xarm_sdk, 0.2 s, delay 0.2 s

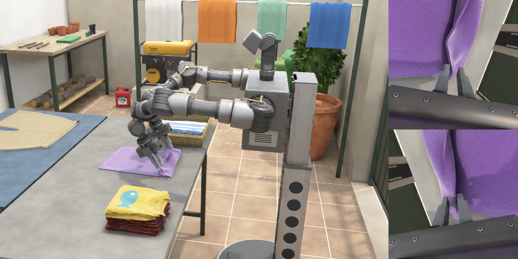R 513 -90 50, -48 6 -87, 88 3 -48, 17. L 513 105 49, -48 -6 -87, -88 4 48, 17. Base. Camera 62 1799 923, 16 -92 -37, -98 -17 1
right.set_servo_cartesian([512.6, -89.8, 50.2, -151.2, -4.1, 89.8])
right.set_gripper_position(131)
left.set_servo_cartesian([512.7, 105.5, 49.2, 151.2, -4.0, -90.3])
left.set_gripper_position(129)
base.move(0.0, 0.0, 0.0)

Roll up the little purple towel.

right.set_servo_cartesian([514.4, -89.8, 70.1, -165.2, -4.0, 89.9])
right.set_gripper_position(201)
left.set_servo_cartesian([514.2, 105.9, 68.1, 165.1, -3.8, -90.3])
left.set_gripper_position(206)
